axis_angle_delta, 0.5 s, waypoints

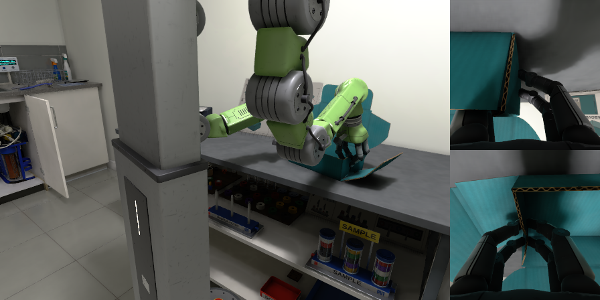R 545 -124 53, 30 0 -96, -2 100 -1, 0, tips 19 -5 146, 18 8 145, -18 7 146, -18 -5 145. L 535 104 35, 59 0 -81, 1 100 0, 4, tips 19 -6 141, 18 -26 144, -18 -25 144, -18 -6 140. Base. Camera -358 -582 421, 57 75 -34, 80 -61 0

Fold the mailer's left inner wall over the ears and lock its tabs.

right position: 0.1 -0.2 0.5; rotation: 0.70 -0.71 0.10 0.1; gripper: 0.2; thumb: 0.0 -0.4 0.0; index: 0.0 0.3 0.0; middle: 0.0 0.4 0.0; ring: 0.0 -0.4 0.0
left position: 0.1 -0.1 0.0; rotation: -0.14 0.15 0.98 0.2; gripper: 0.8; thumb: 0.0 -0.1 0.0; index: 0.0 -0.6 0.2; middle: 0.0 0.3 0.0; ring: 0.1 0.0 0.0
base: 0.0 0.0 0.0
